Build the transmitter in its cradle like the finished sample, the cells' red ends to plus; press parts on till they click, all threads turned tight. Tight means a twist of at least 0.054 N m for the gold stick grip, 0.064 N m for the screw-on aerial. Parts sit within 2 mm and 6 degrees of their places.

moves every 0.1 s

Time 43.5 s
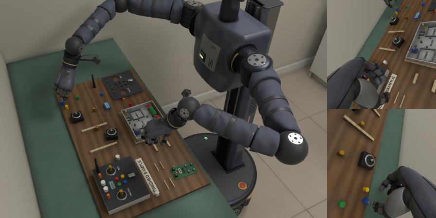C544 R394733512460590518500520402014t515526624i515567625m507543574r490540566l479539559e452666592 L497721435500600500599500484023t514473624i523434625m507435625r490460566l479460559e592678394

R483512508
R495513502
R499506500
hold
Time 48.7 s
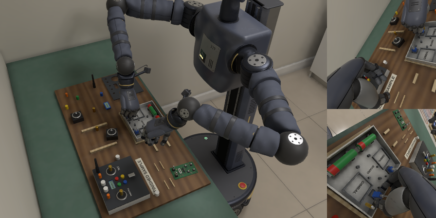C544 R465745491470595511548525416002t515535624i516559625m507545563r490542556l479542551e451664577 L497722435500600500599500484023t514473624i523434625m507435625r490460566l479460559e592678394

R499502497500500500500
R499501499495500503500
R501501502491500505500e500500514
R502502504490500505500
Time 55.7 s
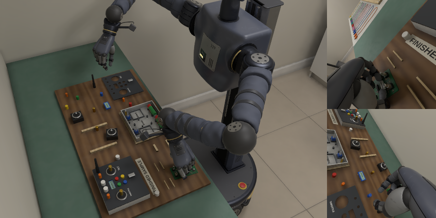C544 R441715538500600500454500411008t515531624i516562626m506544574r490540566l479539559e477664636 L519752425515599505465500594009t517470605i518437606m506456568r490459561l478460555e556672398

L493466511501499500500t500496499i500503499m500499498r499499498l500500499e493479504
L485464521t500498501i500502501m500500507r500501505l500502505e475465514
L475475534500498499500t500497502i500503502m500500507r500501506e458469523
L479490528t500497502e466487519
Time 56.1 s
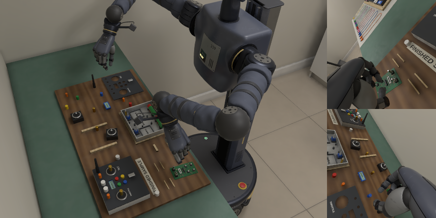C544 R441715538500600500454500411008t515531624i516562626m506544574r490540566l479539559e477664636 L515739432514599506464500593004t517468605i518440607m506457570r490460562l478461557e547661403

L491499512t500497500i500504500e486499508
Lt500497500i501505500e499502500
Lt500497500i501505500
L501500500i501505500
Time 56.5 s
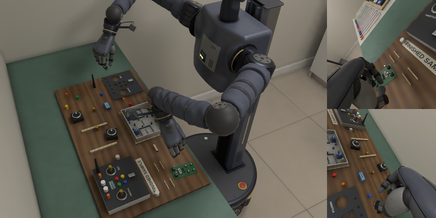C544 R441715538500600500454500411008t515531624i516562626m506544574r490540566l479539559e477664636 L511738437515599506462500593000t518464607i519445608m506456574r490460566l478461560e543661405

Lt500497500i500504500
L500500499t500504500i499493500
L507499491499500502500t500513499i498483499
L514498482498501505500t499515500i498483499
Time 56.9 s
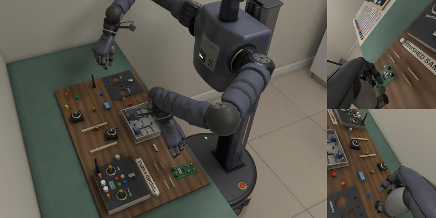C544 R441715539500600500454500411008t515531624i516562626m506544574r490540566l479539559e477665636 L512738436514599506462500593003t518466607i518441608m506456574r490460566l478461560e545660404

L519497474497502507500
L521499472497502507500t499504500i499496500
L514506482498501505500t500501500
L505513494
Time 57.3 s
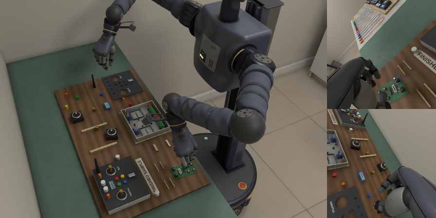C544 R441715538500600500454500411008t515531624i516562626m506544574r490540566l479539559e477665636 L519739426505600502465500594019t517477607i517430607m506456574r490460566l478461560e560661398

L500510499
hold
L500500500
hold
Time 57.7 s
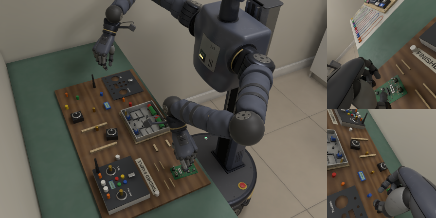C544 R441715539500600500454500411008t515531624i516562626m506544574r490540566l479539559e477665636 L519741426505600502465500594019t517477607i517430607m506456574r490460566l478461560e559662398

L500502500
L500510500
L501519500e494506501
L501523500
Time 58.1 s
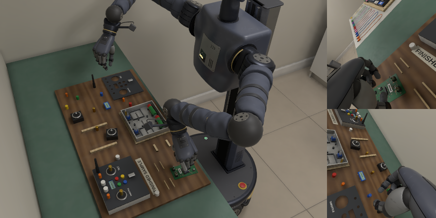C544 R441715539500600500454500411008t515531624i516562626m506544574r490540566l479539559e477664636 L519746426505600502465500594019t517477607i517430607m506456574r490460566l478461560e558664398

L501522500
L501519500
L500514500
L500508500
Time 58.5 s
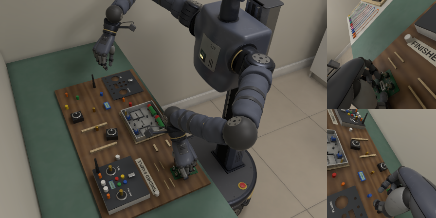C544 R441715538500600500454500411008t515531624i516562626m506544574r490540566l479539559e477664636 L519754425505600501465501594019t517477606i517430607m506456574r490460566l478461560e555668398

hold
Lt501495500i501504501
Li500504501
hold
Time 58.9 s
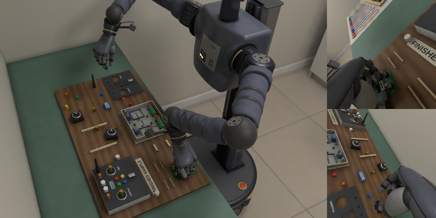C544 R441715539500600500454500411008t515531624i516562626m506544574r490540566l479539559e477664636 L519754425505600501465501594016t517475606i517431607m506456574r490460566l478461560e556668398

Li500504501
hold
Lt500499501i500504502
Lt500498501
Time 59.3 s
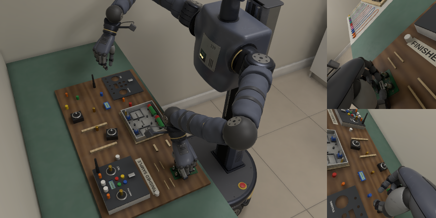C544 R441715539500600500454500411008t515531624i516562626m506544574r490540566l479539559e477664636 L519754425505600501465501594010t517471606i518436607m506456574r490460566l478461560e556668398

Lt500501501i500504501
Lt500502500i501504501
hold
Lt500499500i500499501
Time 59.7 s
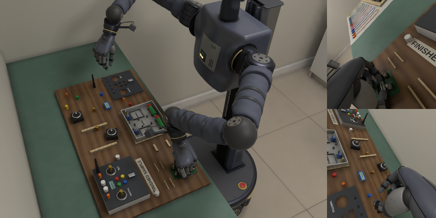C544 R441715539500600500454500411008t515531624i516562626m506544574r490540566l479539559e477664636 L519754425505600501465501594009t517473606i519440607m506456574r490460566l478461560e555668398

Lt500495499i499500500m500500499r500500499l501499499
Lt501493498i500502499m500500497r500500497l501500497
Lt501494498i501504499
Lm500500497r500500497l501500497
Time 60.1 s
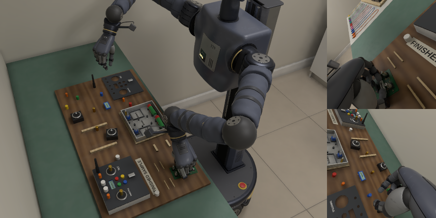C544 R441715539500600499454500411008t515531624i516562626m506544574r490540566l479539559e477664636 L519754426505600501465501594007t518470606i519438607m506456571r490460563l479461557e555668398

Lm500500497r500500497l501499497
Li500505498m500500497r500500497
hold
Lt500496498m500500497r500500497l500500498
hold
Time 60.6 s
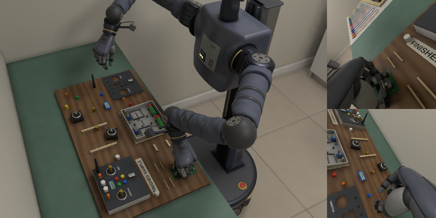C544 R441715539500600500454500411008t515531624i516562626m506544574r490540566l479539559e477664636 L519754426505600501465501594007t517469606i518438607m506456567r491460559l479460554e555668398

hold
L501502499m500500497r499499498l500499498
L501500499
L501498499
L501496500i501506498m500499498r500499499l500499499
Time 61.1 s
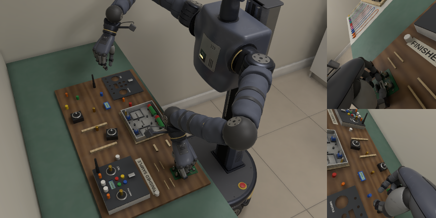C544 R441715538500600500454500411008t515531624i516562626m506544574r490540566l479539559e477664636 L519753425505600501465500594007t518469606i518438607m506456564r490459557l479459552e556668398

L500494501t500495498i501507498
L500492500r500498499
L500491500i501507497
L500492500
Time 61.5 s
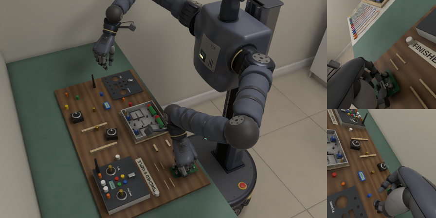C544 R441715539500600500454500411008t515531624i516562626m506544574r490540566l479539559e477664636 L519750426505600502465500594007t518469607i518438608m506455562r490458556l478458551e557667398

L500495500
hold
hold
hold
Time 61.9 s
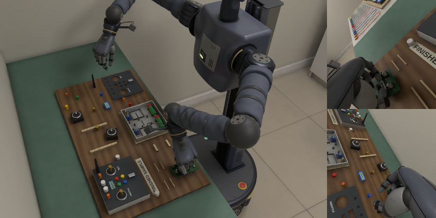C544 R441715538500600500454500411008t515531624i516562626m506544574r490540566l479539559e477664636 L519749426505600502465500594007t518469607i518438608m506455562r490457556l478458551e557666398

L497492505501500497500
L494484511502500494500e488489505
L491480515502500493500e482487509
L488480518503500493500
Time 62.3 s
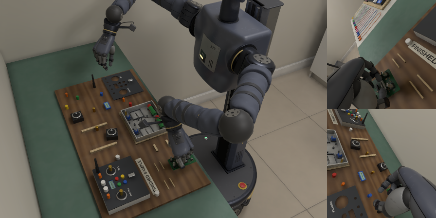C544 R441715539500600500454500411008t515531624i516562626m506544574r490540566l479539559e477665636 L517742431513599504465500594007t518469607i518438608m506455562r490457556l478458551e552663400

L483484525503500494500e471488516
L478489531502499496500e462485523
R500500500 L473495536500498498500e457488529
L470499539500498500500e456487536
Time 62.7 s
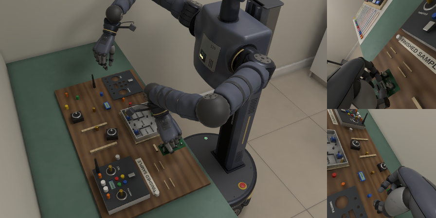C544 R441715538500600500454500411008t515531624i516562626m506544574r490540566l479539559e477664636 L506738445518598507463501593007t518469607i518438608m506455562r490457556l478458551e537657410

L470501540500498500500e460493536
L470501539500497500500e465507532
L471501539501497500500e470514529
L470501539501498500500e471510534
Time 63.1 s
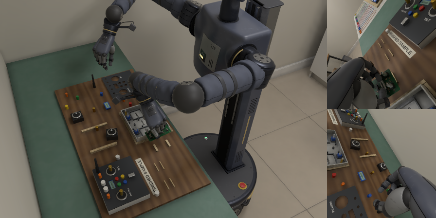C544 R441715538500600500454500411008t515531624i516562626m506544574r490540566l479539559e477664636 L493739462518598508459500591007t518469607i518438608m506455562r490457556l478458551e520658425

L470501539500498501500e472509538
L470501540500498501500
L471501539500498500500
L473502536500498500500e482515536
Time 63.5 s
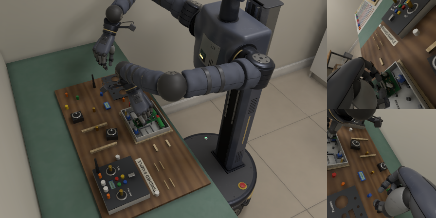C544 R441715539500600500454500411008t515531624i516562626m506544574r490540566l479539559e477664636 L480739479518598508456501590007t518469607i518438608m506455562r490457556l478458551e509663442

L480509526e489523523
L489516514501499501500e494527511
L496512504e498517503
L500504500
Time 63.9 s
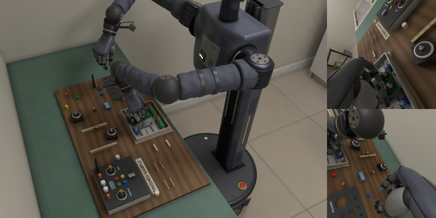C544 R441715538500600500454500411008t515531624i516562626m506544574r490540566l479539559e477664636 L475744485518598509455500589007t518469607i518438608m506455562r490457556l478458551e505672449

hold
hold
L501504500500502506500e502504493
L502508500500503510500e504504488
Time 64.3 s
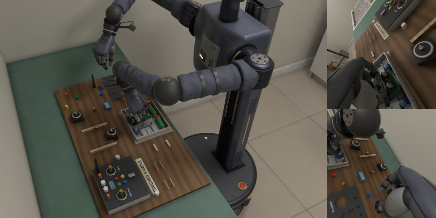C544 R441715539500600500454500411008t515531624i516562626m506544574r490540566l479539559e477665636 L475745485512599508457498590007t518469607i518438608m506455562r490457556l478458551e506673447

L502511499500503508500
L501511499500501504500
L500510500
L500508501e501513499
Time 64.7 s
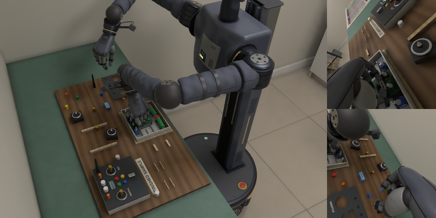C544 R441715539500600500454500411008t515531624i516562626m506544574r490540566l479539559e477664636 L475750485507599508459495591007t518469607i518438608m506455562r490457556l478458551e507675445

L500505502e503529497
L500502501500498500500e506537495
L500501499500499500500e504522497
L500501499500502500500e502503497
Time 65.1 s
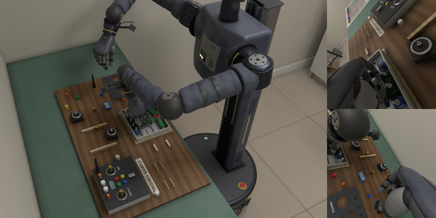C544 R441715538500600500454500411008t515531624i516562626m506544574r490540566l479539559e477664636 L475750485507599508458495591007t517469606i518438608m506455562r490457556l478458551e508686444

L501501499500503500500e500494498
L501501499500503500500e500492498
L500501499500501500500e498493502
L500501500500498500500e499493501
